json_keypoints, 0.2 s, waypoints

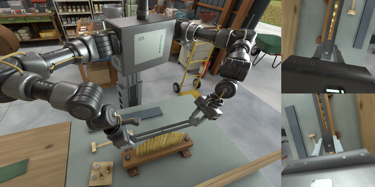R 441 -326 254, 11 38 -92, 96 -29 -1, 32. L 534 -13 256, -12 -37 -92, -96 29 1, 32. Base. Camera 680 -451 769, -60 43 -67, 57 82 3
{"right": {"points": [428.0, -371.9, 364.4, 415.9, -318.8, 254.4, 465.5, -333.7, 254.0]}, "left": {"points": [547.9, 31.2, 366.2, 509.2, -5.7, 255.7, 558.7, -20.4, 255.4]}, "base": [0.0, 0.0, 0.000]}

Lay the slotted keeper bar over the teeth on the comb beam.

{"right": {"points": [427.6, -372.8, 359.7, 430.4, -323.0, 250.1, 449.5, -328.9, 249.7]}, "left": {"points": [547.4, 31.5, 361.3, 524.2, -10.5, 250.8, 543.3, -16.4, 250.9]}}
